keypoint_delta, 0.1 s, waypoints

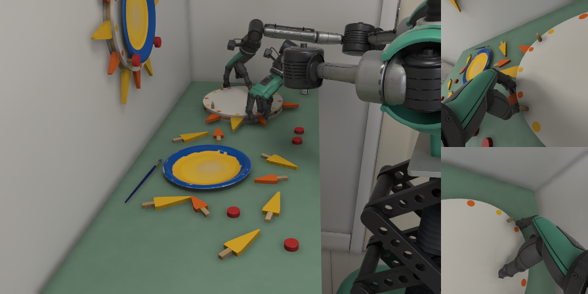R 50 567 1550, 14 98 -12, -69 18 70, 96, tips 16 -12 123, 24 108 124, 7 106 125, -10 40 66, -21 39 60. L 109 582 1327, 0 100 -1, 87 0 49, 23, tips 10 -29 124, 22 -66 126, 6 -67 125, -10 -43 56, -22 -42 51. Base. Camera 603, -1 46 89, 100 3 0

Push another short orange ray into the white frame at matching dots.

R499502493500500505505500490t500501501i503477505m500499500r500500499l500500500 L499500503489501496513501510t509470488i499516495m500515494r500500500l500500500 B500500500
